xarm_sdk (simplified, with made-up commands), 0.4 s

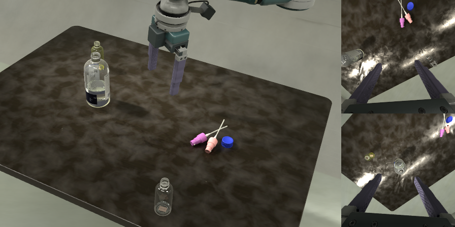R 355 27 335, 2 7 -100, 0 100 7, 80. L 303 343 256, 2 -14 -99, -23 96 -14, 80. Camera 570 1047 749, -30 -73 -62, -94 34 6
right.set_servo_cartesian([354.6, 27.4, 335.2, 175.9, 1.4, 179.9])
right.set_gripper_position(850)
left.set_servo_cartesian([303.2, 343.4, 255.8, -172.0, -0.8, -166.5])
left.set_gripper_position(850)

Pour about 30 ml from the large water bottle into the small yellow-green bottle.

right.set_servo_cartesian([364.8, 55.7, 354.1, 168.6, 4.4, 179.5])
left.set_servo_cartesian([306.4, 289.5, 221.8, -163.0, -5.1, -151.1])
